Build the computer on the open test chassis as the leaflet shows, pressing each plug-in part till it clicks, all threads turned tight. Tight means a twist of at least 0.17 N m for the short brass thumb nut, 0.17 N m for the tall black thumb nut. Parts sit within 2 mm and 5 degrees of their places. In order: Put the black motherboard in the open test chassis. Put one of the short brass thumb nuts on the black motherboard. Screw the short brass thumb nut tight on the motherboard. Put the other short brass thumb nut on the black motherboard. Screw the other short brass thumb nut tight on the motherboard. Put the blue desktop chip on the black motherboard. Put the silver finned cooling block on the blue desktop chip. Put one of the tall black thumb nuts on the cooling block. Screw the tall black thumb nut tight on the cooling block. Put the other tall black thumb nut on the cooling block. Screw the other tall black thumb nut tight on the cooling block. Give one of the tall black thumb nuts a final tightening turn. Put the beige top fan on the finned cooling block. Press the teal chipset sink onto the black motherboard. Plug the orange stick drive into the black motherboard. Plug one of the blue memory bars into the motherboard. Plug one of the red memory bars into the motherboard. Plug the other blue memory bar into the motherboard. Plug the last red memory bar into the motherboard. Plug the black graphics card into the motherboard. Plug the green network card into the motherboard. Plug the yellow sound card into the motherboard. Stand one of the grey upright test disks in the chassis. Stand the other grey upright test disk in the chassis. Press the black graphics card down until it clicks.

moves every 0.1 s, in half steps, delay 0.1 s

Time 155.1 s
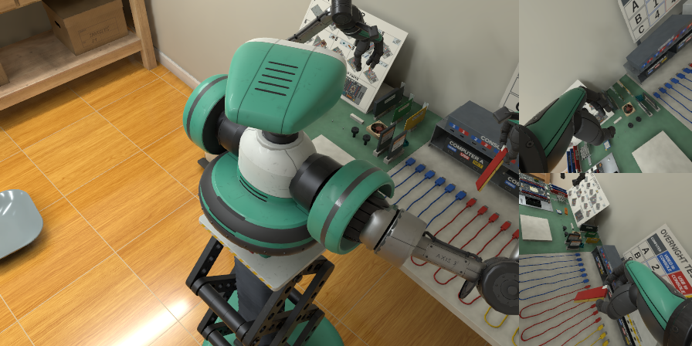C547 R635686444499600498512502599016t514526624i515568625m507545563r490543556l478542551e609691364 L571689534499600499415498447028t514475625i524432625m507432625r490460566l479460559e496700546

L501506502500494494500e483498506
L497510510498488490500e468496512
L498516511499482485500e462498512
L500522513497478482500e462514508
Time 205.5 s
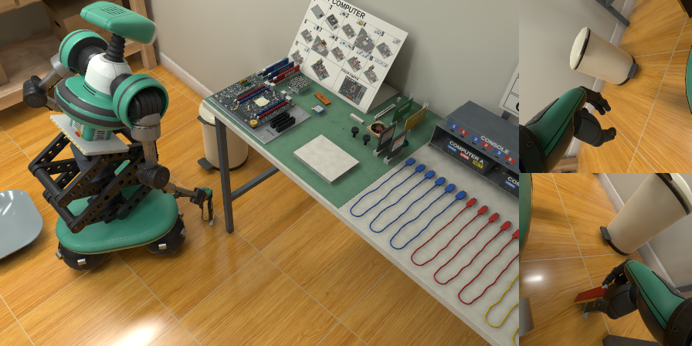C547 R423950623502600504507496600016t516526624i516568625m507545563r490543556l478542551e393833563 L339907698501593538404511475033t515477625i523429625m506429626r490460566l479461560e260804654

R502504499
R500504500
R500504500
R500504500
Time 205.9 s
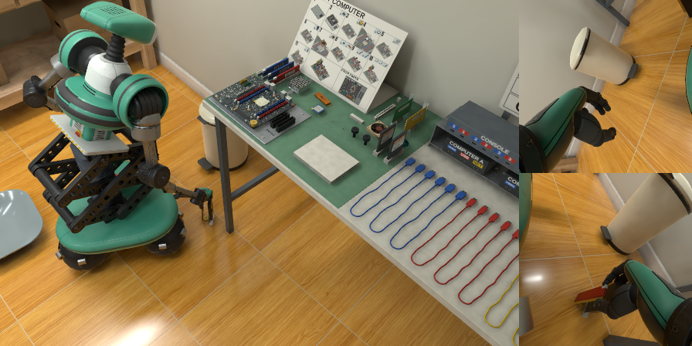C547 R423951623502600504507496600016t516526624i516568625m507545563r490543556l478542551e393833564 L339907698501593538404511475033t515477625i523429625m506429626r490460566l479461560e260804654

R500504500
R498504501
R498504501
R500504500
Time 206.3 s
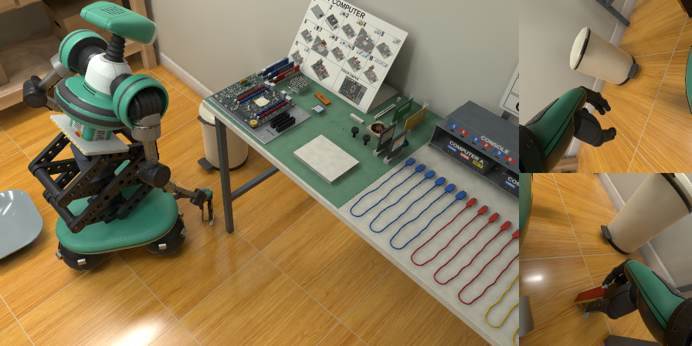C547 R423952623502600504507496600016t516526624i516568625m507545563r490543556l478542551e393833566 L339907698501593538404511475033t515477625i523429625m506429626r490460566l479461560e260804654

R500504500
R500500500
hold
hold
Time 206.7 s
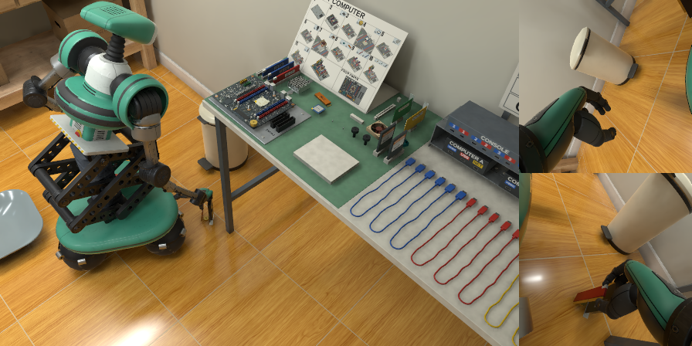C547 R423952623502600504507496600016t516526624i516568625m507545563r490543556l478542551e393833566 L339907698501593538404511475033t515477625i523429625m506429626r490460566l479461560e260804654

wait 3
R499498498
R500494500
R502496499
R504496500502498499500
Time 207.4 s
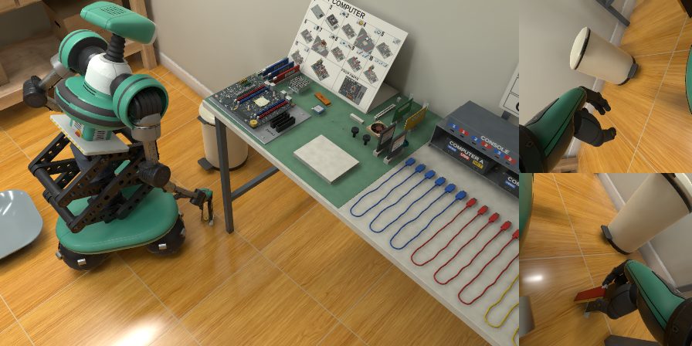C547 R423951623502600504507496600016t516526624i516568625m507545563r490543556l478542551e393833565 L339907698501593538404511475033t515477625i523429625m506429626r490460566l479461560e260804654

R504498500
R505498502501496497500
R507500502
R507498502500496500500
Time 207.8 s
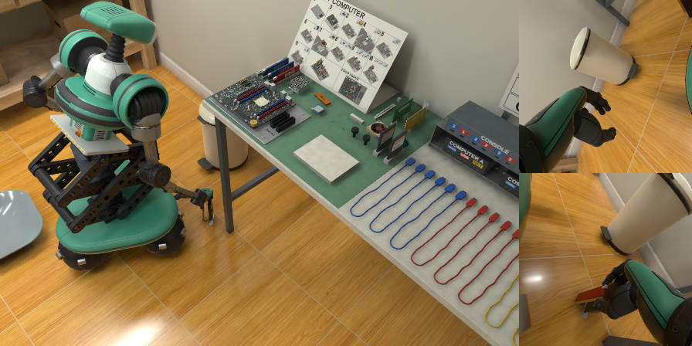C547 R424951623503600504505495600016t516526624i516568625m507545563r490543556l478542551e394833566 L339907698501593538404511475033t515477625i523429625m506429626r490460566l479461560e260804654

R506498500500496500500
hold
R502500499
hold
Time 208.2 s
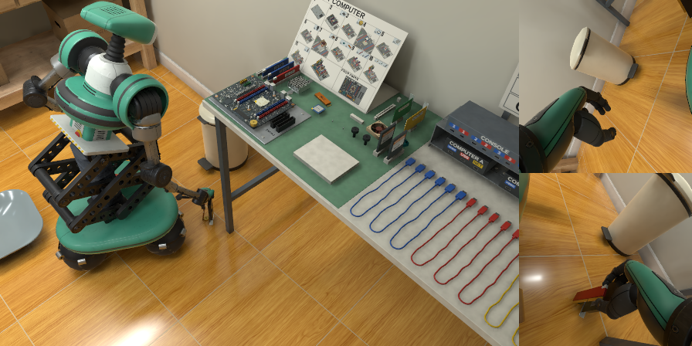C547 R425951623503600505503495600016t516526624i516568625m507545563r490543556l478542551e395833566 L339907698501593538404511475033t515477625i523429625m506429626r490460566l479461560e260804654

hold
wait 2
R500502500
hold
R500502500
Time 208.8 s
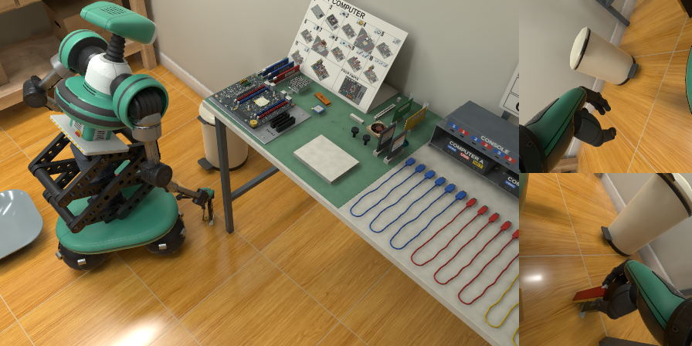C547 R425951623503600504503495600016t516526624i516568625m507545563r490543556l478542551e395833566 L339907698501593538404511475033t515477625i523429625m506429626r490460566l479461560e260804654

R500502500501500497500
R500502500500500494500
R498500501498500490500
R498500501500500489500
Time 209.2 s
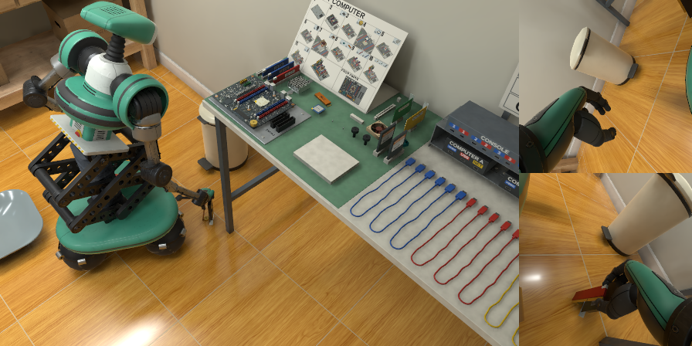C547 R426952623507600504503496600016t516526624i516568625m507545563r490543556l478542551e394833567 L339907698501593538404511475033t515477625i523429625m506429626r490460566l479461560e260804654

R500500500500500487500
R500502500500500487500
R499500498500500489500
R499500498500500494500
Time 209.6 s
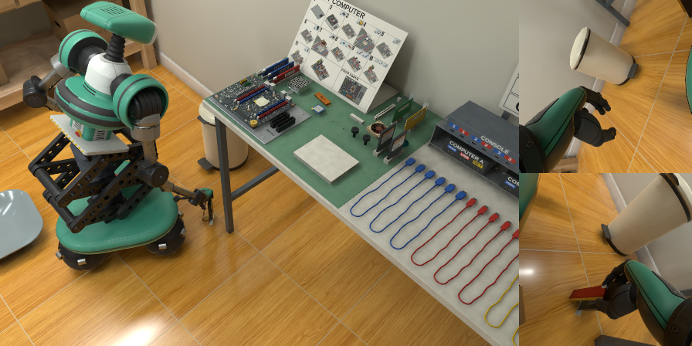C547 R426952623514599504503495600016t516526624i516568625m507545563r490543556l478542551e390833567 L339907698501593538404511475033t515477625i523429625m506429626r490460566l479461560e260804654

hold
hold
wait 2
Rt500509498i500490498
Rt500501500i500499500
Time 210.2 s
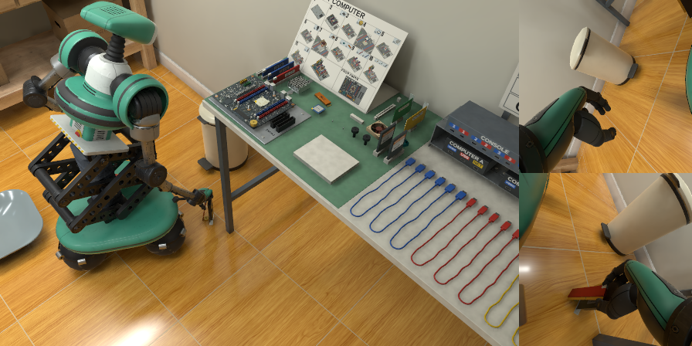C547 R426952623516599504502495600016t516526624i516569625m507545563r490543556l478542551e390833567 L339907698501593538404511475033t515477625i523429625m506429626r490460566l479461560e260804654

Rt500499500i500501500
Rt500499500i501501500
hold
hold
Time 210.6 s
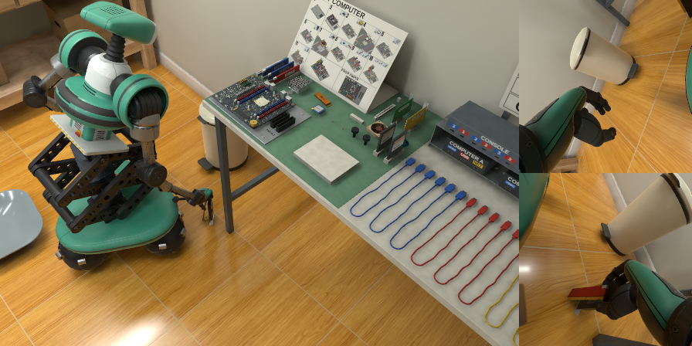C547 R426952623516599504502495600019t516524624i516571626m507545563r490543556l478542551e390833567 L339907698501593538404511475033t515477625i523429625m506429626r490460566l479461560e260804654

Rt500498500i500502500
hold
hold
Rt500498500m500499504r500498504l500499503
Rt499496500i499502500m500498507
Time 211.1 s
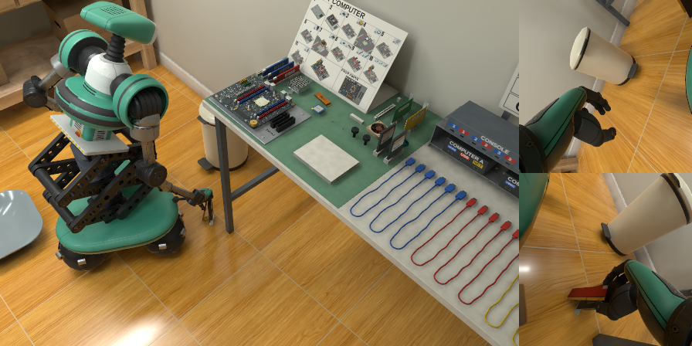C547 R426952623516599504502495600022t516522624i516573626m507545563r490543556l478541551e390833567 L339907698501593538404511475033t515477625i523429625m506429626r490460566l479461560e260804654

Rm500498507r500498507l501498506
Rm500499507r500500504l500499504
Rr500500504l500500502
Rm500501503r500500502l500500502
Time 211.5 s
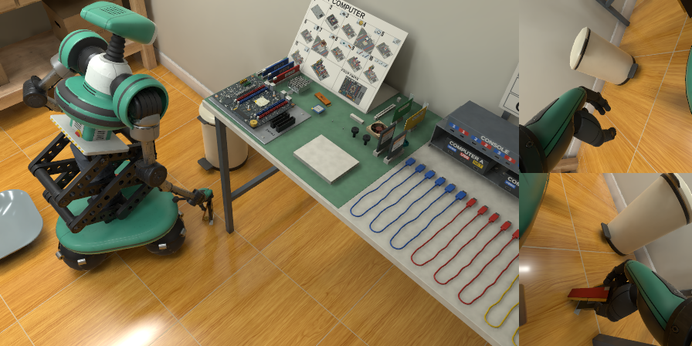C547 R426952623516599504502495600025t515519624i515574626m507543572r490541562l478539557e390833567 L339907698501593538404511475033t515477625i523429625m506429626r490460566l479461560e260804654

Rm500501502r500500502
Rr500500502
Rl501500501
Rr500499501l501500501
Rr500499501
Rl500500501
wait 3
Re513498489
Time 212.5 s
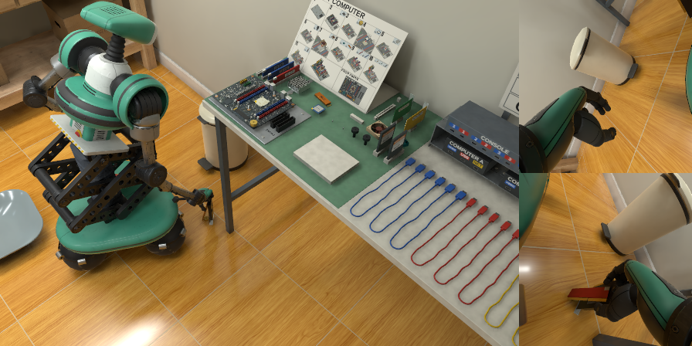C547 R426952623516599504502495600026t515519624i515574626m507544574r490540566l479539560e390833567 L339907698501593538404511475033t515477625i523429625m506429626r490460566l479461560e260804654

R501498502e522496483
Re523496483
R500498500502500499500e518496487
R499496498
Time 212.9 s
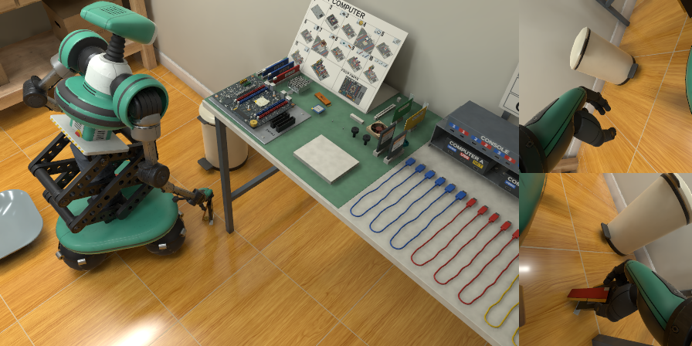C547 R426952623516599504502495600026t515519624i515574626m507544574r490540566l479539560e394833564 L339907698501593538404511475033t515477625i523429625m506429626r490460566l479461560e260804654

R500492500
R496488501
R496484500
R494478500
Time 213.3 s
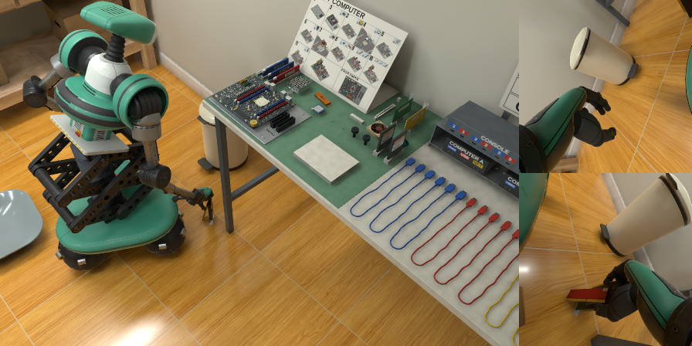C547 R425950623516599505502495600026t515519624i515574626m507544574r490540566l479539560e394832561 L339907698501593538404511475033t515477625i523429625m506429626r490460566l479461560e260804654

R493474503
R492474501499500498500
R492472501
R491460504501504502500
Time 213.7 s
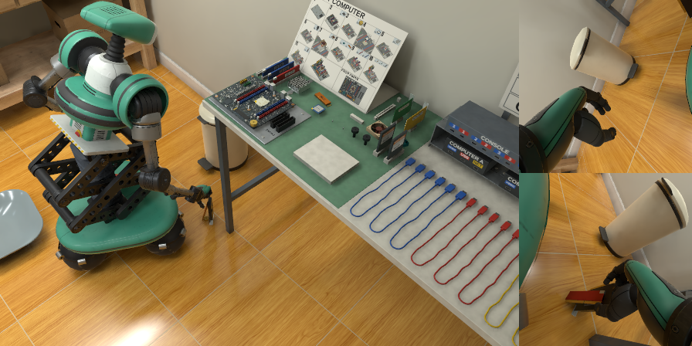C547 R423944623517598504503495600026t515519624i515574626m507544574r490540566l479539560e397829553 L339907698501593538404511475033t515477625i523429625m506429626r490460566l479461560e260804654

R490458502502512506500
R497472499505524509500
R502488499506534511500
R506494500507538512500
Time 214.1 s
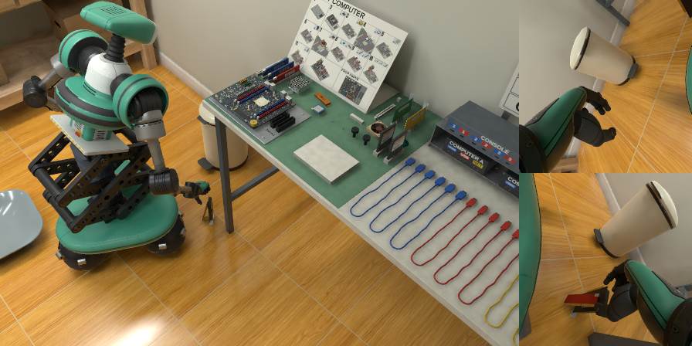C547 R422939623513599505515494599026t515519624i515574626m507544574r490540566l479539560e403825547 L339907698500593538404511475033t515477625i523429625m506429626r490460566l479461560e260804654

R511496500507538512500
R508498499507538512500
R507496497506538511500
R508496499506536511500
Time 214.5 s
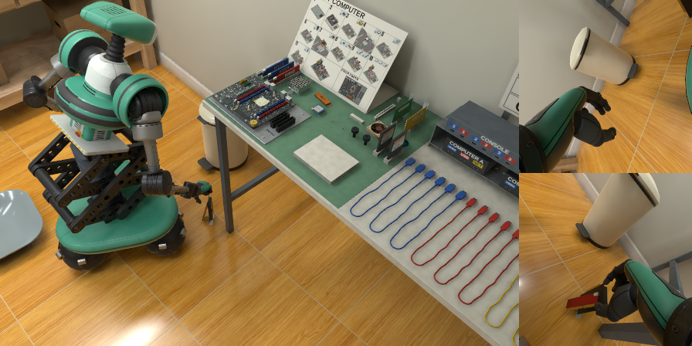C547 R424938623505600507542492591026t515519624i515574626m507544574r490540566l479539560e397826547 L339907698501593538404511475033t515477625i523429625m506429626r490460566l479461560e260804654

R508496499506536511500e466504506
R508496499507538512500e467504508
R507496497507538512500e472504506
R510496498506538511500e479504506
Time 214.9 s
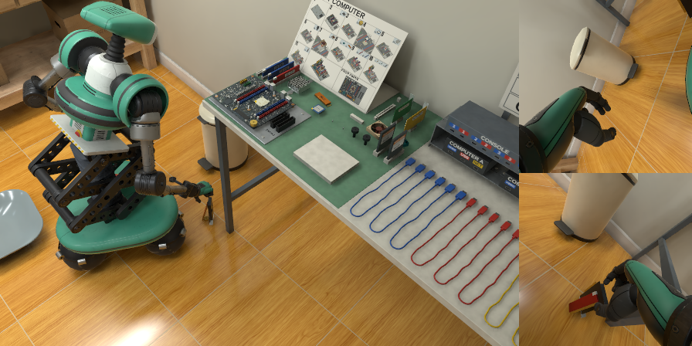C547 R425937623499599511565493576026t515519624i515574626m507544574r490540566l479539560e391827548 L339907698501593538404511475033t515477625i523429625m506429626r490460566l479461560e260804654

R506498500506538511500
R508496499506538511500
R508496499507536512500
R507496497507536512500
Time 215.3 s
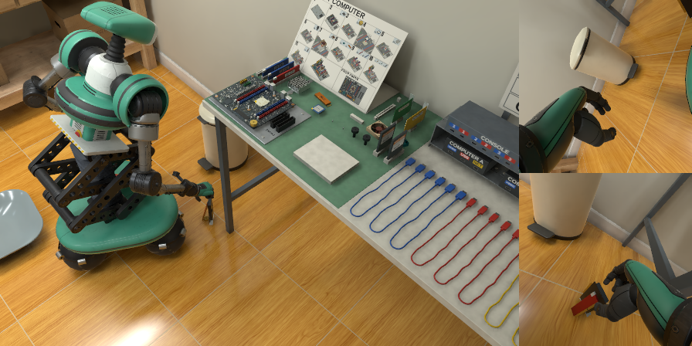C547 R427937623494599516583496556026t515519624i515574626m507544574r490540566l479539560e387827550 L339907698501593538404511475033t515477625i523429625m506429626r490460566l479461560e260804654

R508498499506538511500
R506498500506538511500
R506496498507538512500
R507496497507536512500
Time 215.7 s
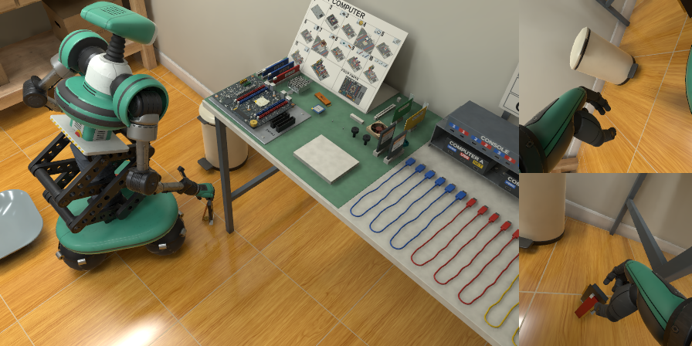C547 R428936623490597524596503528026t515519624i515574626m507544574r490540566l479539560e384828552 L339907698501593538404511475033t515477625i523429625m506429626r490460566l479461560e260804654

R507498497506536511500
R508498499504534511500e497502508
R504498500504530509500e501502504
R506496500502520506500
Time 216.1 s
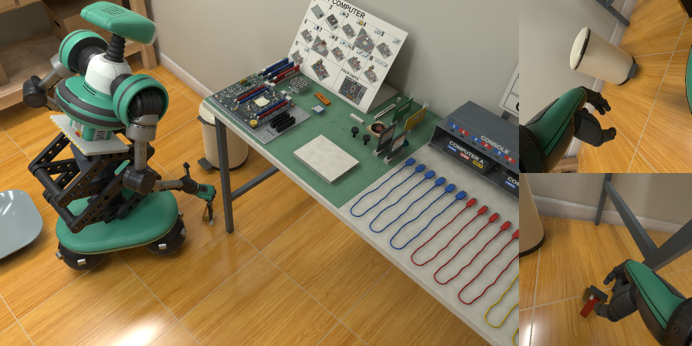C547 R430936623489595529599509507026t515519624i515574626m507544574r490540566l479539560e382828553 L339907698501593538404511475033t515477625i523429625m506429626r490460566l479461560e260804654

R500498500501512504500e504500500
hold
hold
R500500500500500500500
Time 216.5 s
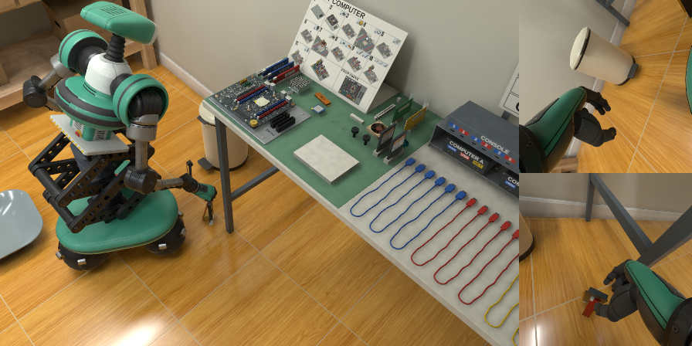C547 R430935623489594531599511499026t515519624i515574626m507544574r490540566l479539560e383828553 L339907698501593538404511475033t515477625i523429625m506429626r490460566l479461560e260804654

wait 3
Ri500501500
Rt500495501i501508501m499500508
Rt500484502i504516502m498508529
Rt500475500i505525500m499534546
